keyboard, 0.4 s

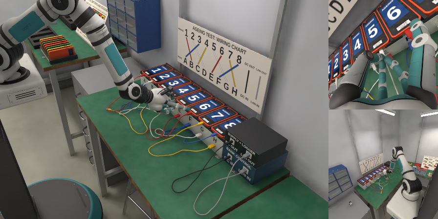R 32 750 1132, 69 56 45, -49 83 -28, 1, tips 0 -7 143, 90 -29 145, 7 6 144, -8 5 144, -89 -29 145. Base. Camera 861, -1 57 82, 100 1 0

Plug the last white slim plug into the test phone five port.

> f1 w2 k3 l4 x1
